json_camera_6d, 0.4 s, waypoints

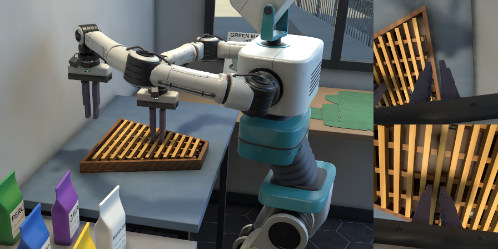R -97 47 1743, -2 92 39, -98 -10 19, 16. L -304 -33 1669, -2 92 39, -98 -10 19, 16. Base. Camera 1617, 2 -92 -39
{"right": {"position": [-0.097, 0.047, 1.743], "rotation": [-0.212, 0.375, -0.902, -0.977, -0.104, 0.187], "gripper": 0.016}, "left": {"position": [-0.304, -0.033, 1.669], "rotation": [-0.213, 0.373, -0.903, -0.977, -0.105, 0.188], "gripper": 0.016}, "base": [0.000, 0.000, 0.000]}

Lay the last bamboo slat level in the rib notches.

{"right": {"position": [-0.079, -0.018, 1.725], "rotation": [-0.212, 0.373, -0.903, -0.977, -0.104, 0.186], "gripper": 0.016}, "left": {"position": [-0.304, -0.034, 1.669], "rotation": [-0.213, 0.373, -0.903, -0.977, -0.105, 0.188], "gripper": 0.016}, "base": [0.000, 0.000, 0.000]}
